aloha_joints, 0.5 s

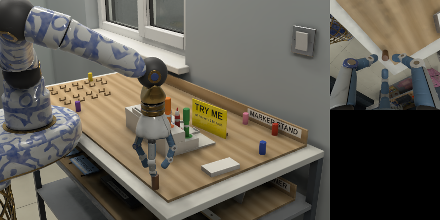R joints 112 53 66 106 124 -62 -133, 249 -411 76, 0 0 -100, 34 -94 0, 38, tips 0 -27 146, 23 13 147, -23 13 147. Torso joints 583. Base. Camera -270 -1221 612, 53 77 -37, 82 -57 -2
[1.947, 0.924, 1.153, 1.849, 2.167, -1.075, -2.320, 0.27, 0.000, -0.027, 0.146, 0.023, 0.013, 0.147, -0.023, 0.013, 0.147, 0.583, 0.000, 0.000, 0.000]

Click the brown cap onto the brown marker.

[1.943, 0.926, 1.147, 1.852, 2.161, -1.068, -2.314, 0.27, 0.000, -0.026, 0.146, 0.024, 0.014, 0.147, -0.023, 0.014, 0.147, 0.583, 0.000, 0.000, 0.000]
